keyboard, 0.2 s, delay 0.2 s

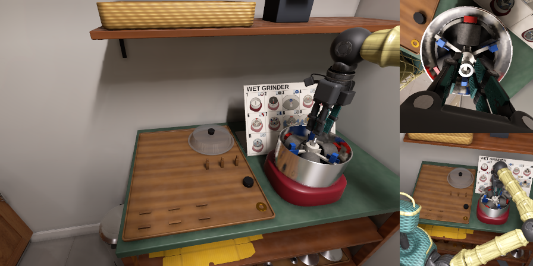R 373 329 523, 0 100 0, 92 0 40, 25. Base. Head 8 34. Camera 566, 0 56 83, 100 0 0

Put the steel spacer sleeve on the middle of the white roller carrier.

> x25
